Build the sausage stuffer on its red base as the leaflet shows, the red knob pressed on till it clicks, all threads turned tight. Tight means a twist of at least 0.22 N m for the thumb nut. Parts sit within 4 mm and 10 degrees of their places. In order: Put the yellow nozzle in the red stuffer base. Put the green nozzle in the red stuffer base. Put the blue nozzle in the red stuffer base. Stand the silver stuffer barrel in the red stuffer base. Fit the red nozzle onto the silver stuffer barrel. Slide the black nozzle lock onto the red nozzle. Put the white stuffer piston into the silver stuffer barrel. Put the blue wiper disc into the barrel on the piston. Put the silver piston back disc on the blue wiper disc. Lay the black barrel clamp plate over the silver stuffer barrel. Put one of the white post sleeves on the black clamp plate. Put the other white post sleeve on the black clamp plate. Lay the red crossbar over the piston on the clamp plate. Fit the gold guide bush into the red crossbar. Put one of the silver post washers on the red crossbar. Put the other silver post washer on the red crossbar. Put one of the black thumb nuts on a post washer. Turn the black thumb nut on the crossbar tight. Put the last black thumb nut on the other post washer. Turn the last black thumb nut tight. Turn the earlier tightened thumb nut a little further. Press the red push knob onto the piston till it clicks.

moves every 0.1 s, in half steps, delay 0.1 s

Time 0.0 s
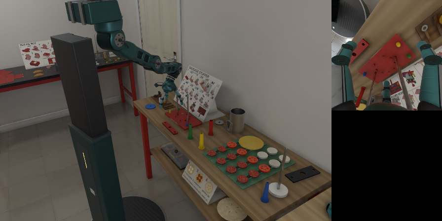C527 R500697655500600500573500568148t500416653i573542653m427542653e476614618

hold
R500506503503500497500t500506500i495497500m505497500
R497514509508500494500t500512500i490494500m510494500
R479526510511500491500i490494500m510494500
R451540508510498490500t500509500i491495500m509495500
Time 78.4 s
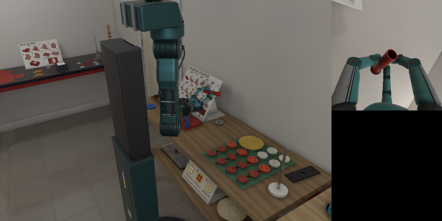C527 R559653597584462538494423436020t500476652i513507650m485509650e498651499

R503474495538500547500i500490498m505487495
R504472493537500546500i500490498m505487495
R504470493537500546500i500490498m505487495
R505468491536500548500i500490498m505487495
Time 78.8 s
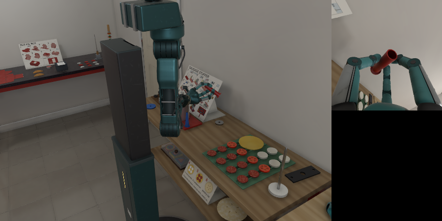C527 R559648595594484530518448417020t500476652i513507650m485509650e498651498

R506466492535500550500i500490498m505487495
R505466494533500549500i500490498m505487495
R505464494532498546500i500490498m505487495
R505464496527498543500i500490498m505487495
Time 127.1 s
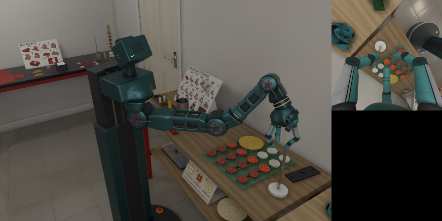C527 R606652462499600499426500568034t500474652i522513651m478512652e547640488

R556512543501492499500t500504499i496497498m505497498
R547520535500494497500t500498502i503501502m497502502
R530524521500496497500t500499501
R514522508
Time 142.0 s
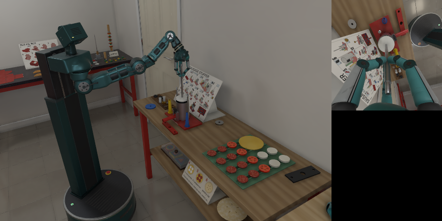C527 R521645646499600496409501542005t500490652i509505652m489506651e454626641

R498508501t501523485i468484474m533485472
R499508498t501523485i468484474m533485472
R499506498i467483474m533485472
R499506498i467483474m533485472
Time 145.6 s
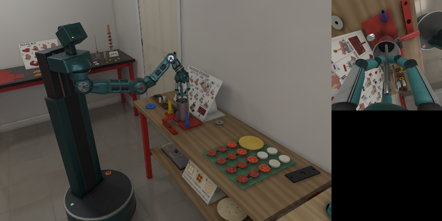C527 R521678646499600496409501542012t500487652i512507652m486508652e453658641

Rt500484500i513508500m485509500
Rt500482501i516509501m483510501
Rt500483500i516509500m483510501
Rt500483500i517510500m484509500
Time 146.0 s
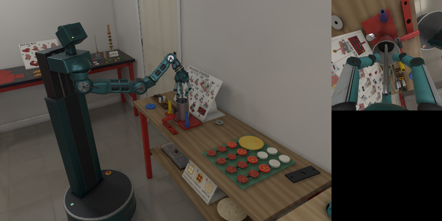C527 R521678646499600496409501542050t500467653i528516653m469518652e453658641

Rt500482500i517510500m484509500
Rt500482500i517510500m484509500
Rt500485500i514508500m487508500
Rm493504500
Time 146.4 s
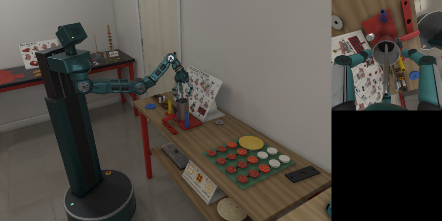C527 R521678646499600496409501542089t500447653i545526653m453527653e453658641

hold
hold
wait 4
R500498500
R500486500
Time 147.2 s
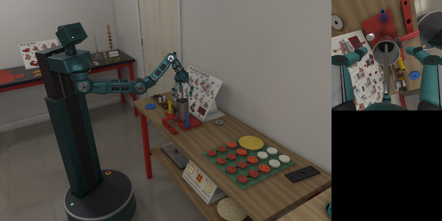C527 R521678646499600496409501542101t500441652i551530653m449530653e453658641

R500468500
R499450498
R499436498
R500430500
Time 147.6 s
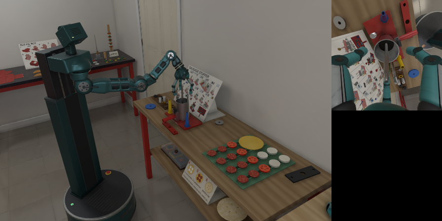C527 R521668646499600496409501542101t500441652i551530653m449530653e454650641

R500430500
R492432510500498500500
R481438523500496500500
R462462545500492500500
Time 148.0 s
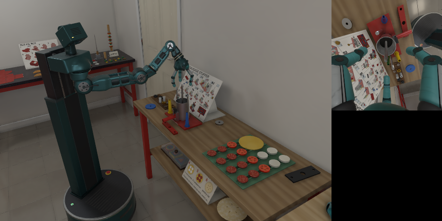C527 R520655648499600496409501541101t500441652i551530653m449530653e454638643

R444490565500490500500
R438520575502486499500
R443540575502482496500
R447556570501480494500
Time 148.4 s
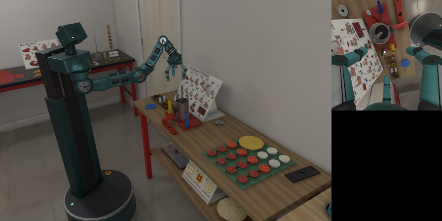C527 R507656664502600497405503531101t500441652i551530653m449530653e450649653

R451564565500478493500
R451568561501478494500
R447570556502480499500
R444572551503480501500
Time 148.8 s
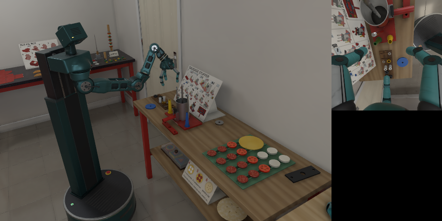C527 R497669677507600499402507517101t500441652i551530653m449530653e442667661

R444574546501482502500
R442574543500484504500
R439572542500484507500
R437572539500486507500
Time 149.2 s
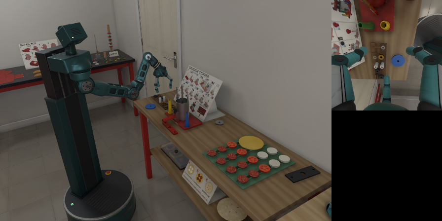C527 R483687688504600500400504502101t500441652i551530653m449530653e431682664

R436572537500488507500
R436570537500488507500
R440570539500488504500
R449566536499492503500
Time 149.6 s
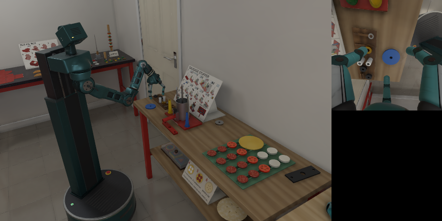C527 R469703697500600500400501492101t500441652i551530653m449530653e420694664

R460558530501496502500
R475544520
R489532509
R497522502500500500500
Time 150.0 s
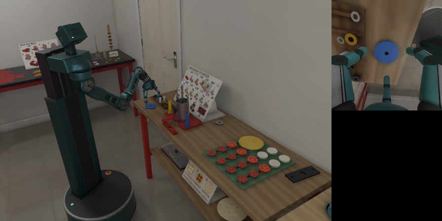C527 R463713702500600500400500490101t500441652i551530653m449530653e413700663

R500512500
R500506500
hold
R500500500
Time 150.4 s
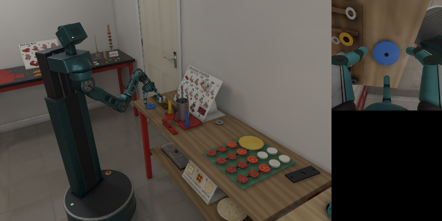C527 R463715702500600500400500490101t500441652i551530653m449530653e413701663

hold
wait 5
R503514501
R503528501
R502534499
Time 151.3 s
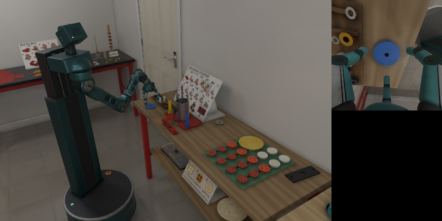C527 R463717702500600500400500490101t500441652i551530653m449530653e412702662

R502532499
R500524500
R499514498
R499508498
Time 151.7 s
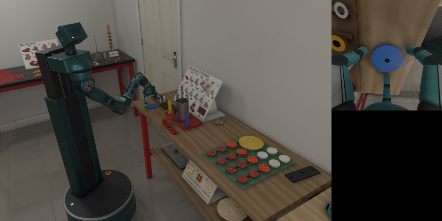C527 R463723702500600500400500490101t500441652i551530653m449530653e410704660

R500504500
hold
hold
Rt500506500i496498500m504498500
hold
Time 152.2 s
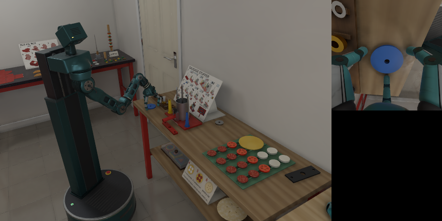C527 R463723702500600500400500490101t500442652i551530653m449530653e411704660

hold
Rt500503500i496497500m504497500
Rt500504500i495497500m504497500
Rt500504500m504497500
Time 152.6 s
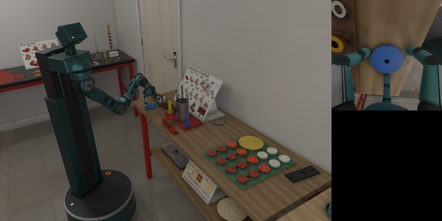C527 R463723702500600500400500490091t500449652i549528652m453527652e411704660

Rt500504500i495497500m505497500
Rt500505500i495497500
Rt500505500m504497500
Rt500505500i495497500m504497500
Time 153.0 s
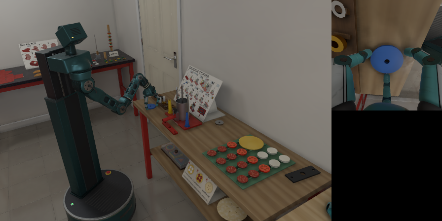C527 R463723702500600500400500490082t500454652i545526652m456525652e411704660

Rt500505500m504497500
Rt500505500i496497500m504498500
Rt500505500i495497500m504498500
Rt500501500i499499500m501499500
Rt500504499i494497500m505497500
Rt500507498i490494499m510495499
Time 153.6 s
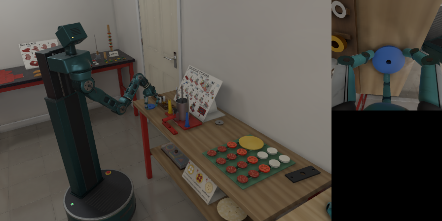C527 R463723702500600500400500490076t500459652i543525652m459524652e410704660

hold
Rt500507499
R500494500
R500476500
R506454494500502500500
R515436482500504500500
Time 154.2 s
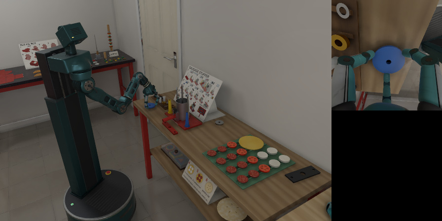C527 R464717701500600500400500491075t500459653i543525652m459524652e412702661

R526424470500508500500
R537418461500512500500
R549418461501514497500
R558420464500514493500
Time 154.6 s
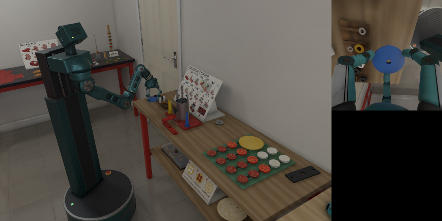C527 R472701694501600501400501499075t500459653i543525652m459524652e422693663

R563422468502514492500
R564424467502516492500
R565424465500518493500
R563424461501518494500
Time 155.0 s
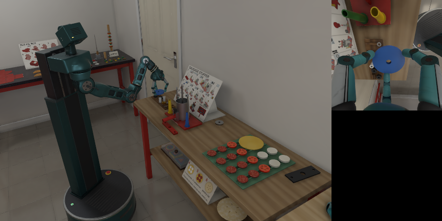C527 R486684686507600501401506511075t500459653i543525652m459524652e433680663

R561424458501520497500
R560424456500522500500
R557426451501522502500
R554428446500524504500
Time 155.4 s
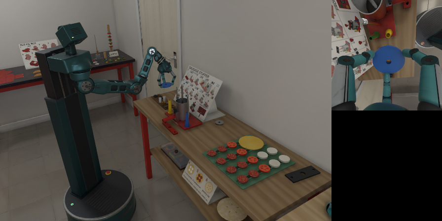C527 R499667676506600501404506527075t500459653i543525652m459524652e444663660

R553430441500526507500
R552434435501526509500
R554442431500524507500
R559452428499518503500
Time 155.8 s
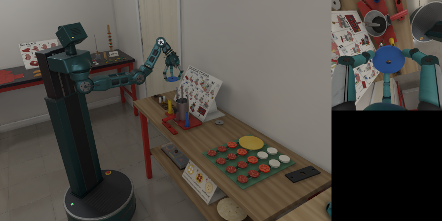C527 R512652660499600500412499547075t500459653i543525652m459524652e451641651

R555470429500514500500
R546494434501512497500
R532512450501508497500
R517524473
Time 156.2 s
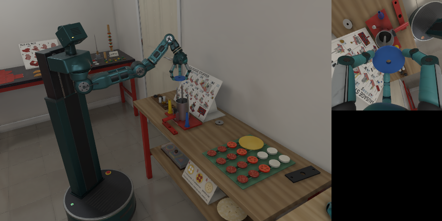C527 R520651648499600500415499553075t500459653i543525652m459524652e454631642

R505524490
R502518499
R498510501
hold
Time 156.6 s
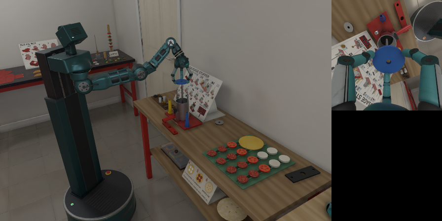C527 R521655647500600500415500553075t500459653i543525652m459524652e455636641

hold
hold
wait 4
R506508499500502500500
R510518496
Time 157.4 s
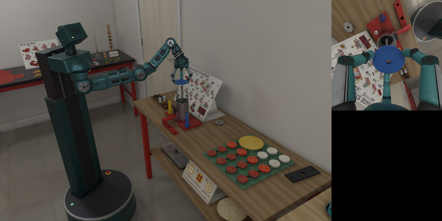C527 R522655647500600500416500554075t500459653i543525652m459524652e455636641

R507522496
R502520499
R500514500
R500508500
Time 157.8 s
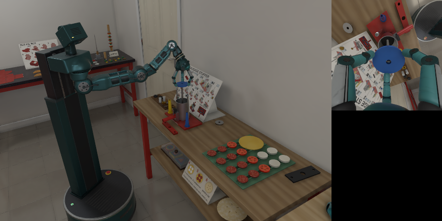C527 R523660646500600500416500554075t500459653i543525652m459524652e455639641

hold
hold
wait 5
R498500501
R498502501
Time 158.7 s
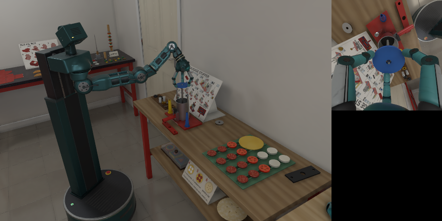C527 R523660646500600500416500554075t500459653i543525652m459524652e455640641

R498504501
R500506500
hold
R500502500503500501500
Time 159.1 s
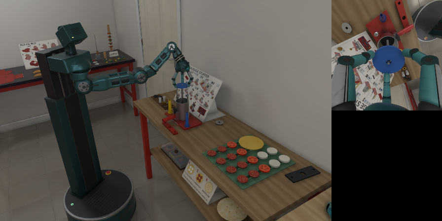C527 R523661646500600500416500554075t500459653i543525652m459524652e455641641

R500500500
R503500501500500500500
R502498503
R495498503
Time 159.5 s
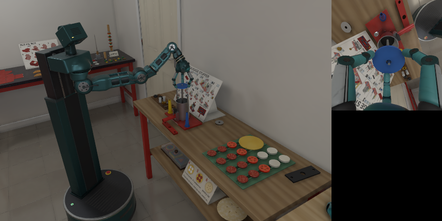C527 R523662646500600501416499554075t500459653i543525652m459524652e455640641

R493500500
R496502493t500507499i492496499m507496499
R500500493t500507499i494496499m506496499
R504500495t500502501i499499501m502499501
